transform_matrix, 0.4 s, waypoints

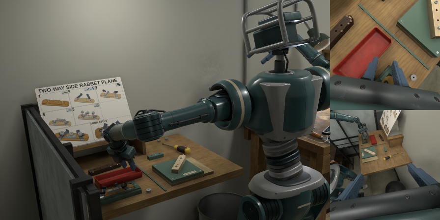R 465 -249 456, 14 80 -58, 99 -6 14, 110. L 356 501 86, 33 -35 -88, -81 -58 -7, 34. Base. Camera -957 913 714, 88 -40 -27, -42 -90 -5
right matrix: -0.078 0.987 0.137 0.465 0.590 -0.065 0.805 -0.249 0.804 0.144 -0.577 0.456; gripper: 0.110
left matrix: 0.485 -0.811 0.327 0.356 -0.733 -0.581 -0.353 0.501 0.477 -0.068 -0.876 0.086; gripper: 0.034
base: 0.000 0.000 0.000

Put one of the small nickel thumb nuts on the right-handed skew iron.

right matrix: -0.078 0.987 0.137 0.466 0.590 -0.065 0.805 -0.248 0.804 0.144 -0.577 0.456
left matrix: 0.705 -0.444 0.553 0.433 -0.420 -0.890 -0.178 0.413 0.571 -0.107 -0.814 0.090
